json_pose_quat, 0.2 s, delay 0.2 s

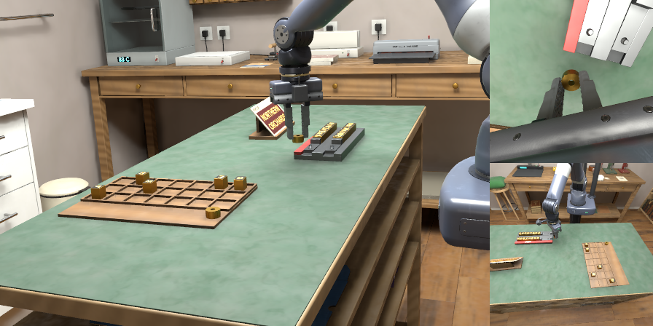R 534 -172 933, -1 1 -100, -81 -59 0, 24. Base. Camera 13 1096 1243, 45 -86 -26, -89 -45 -6
{"arm": {"position": [0.534, -0.172, 0.933], "rotation": [0.001, -0.892, 0.452, 0.004], "gripper": 0.024}, "base": [0.000, 0.000, 0.000]}

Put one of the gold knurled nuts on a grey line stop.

{"arm": {"position": [0.526, -0.232, 0.926], "rotation": [0.001, -0.918, 0.397, 0.002], "gripper": 0.000}}
